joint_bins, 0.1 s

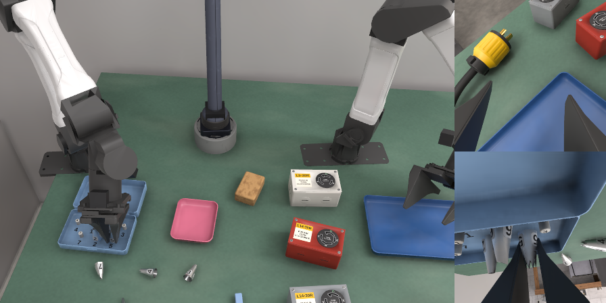R joints 33 -25 152 22 112 31, 279 -209 820, 61 -5 -79, 7 100 -1, 14. L joints -56 0 133 54 33 53, 305 373 910, 65 -52 -55, -75 -52 -40, 75. Camera 770 -16 1579, -68 4 -73, 5 100 1

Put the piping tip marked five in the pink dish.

128 127 128 129 128 128 38 128 128 128 128 128 128 255
